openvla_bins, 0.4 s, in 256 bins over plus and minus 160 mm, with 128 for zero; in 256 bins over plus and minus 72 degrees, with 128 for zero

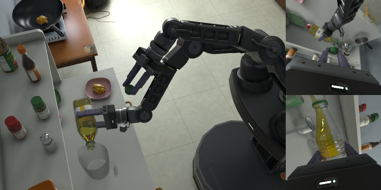R -255 106 1277, -99 11 -3, -5 -65 -76, 73. L -46 -27 1129, -56 76 32, 61 64 -46, 35. Camera 2048, -1 -57 -82

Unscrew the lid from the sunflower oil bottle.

128 126 126 136 126 129 155 128 128 128 128 128 128 0
